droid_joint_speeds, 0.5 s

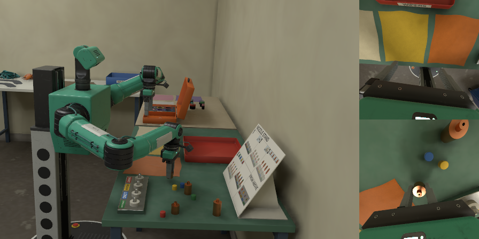R joints 86 45 -88 114 -93 91 -100, 522 -179 38, 0 0 -100, -18 -98 0, 31. L joints 112 50 -78 134 -59 100 -91, 351 181 239, 0 0 -100, 0 -100 0, 110. Torso joints 508. Base. Camera 684 -1715 713, -8 96 -26, 99 10 5

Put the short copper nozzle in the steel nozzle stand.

[0.03, 0.23, 0.06, 0.36, 0.07, 0.06, 0.13, 1.00, 0.00, 0.00, 0.00, 0.00, 0.00, 0.00, 0.00, 0.00, 0.000, 0.000, 0.000, 0.000]
